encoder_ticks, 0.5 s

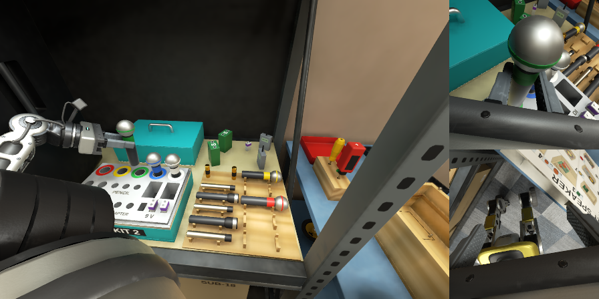R joints 117 48 -80 128 -57 101 -95, 281 -152 1167, 0 0 -100, 0 -100 0, 110. L joints 129 143 -99 98 -69 74 -57, 229 599 1046, 86 -16 -49, -19 -98 0, 30. Torso joints 455. Base. Head 43 35. Camera 104 61 1345, 59 56 -58, 68 -73 0
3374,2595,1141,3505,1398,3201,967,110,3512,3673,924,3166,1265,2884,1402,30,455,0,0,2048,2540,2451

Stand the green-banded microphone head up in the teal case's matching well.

3375,2595,1141,3505,1399,3202,966,110,3467,3716,838,3145,1365,2747,1283,0,454,0,0,2048,2540,2451
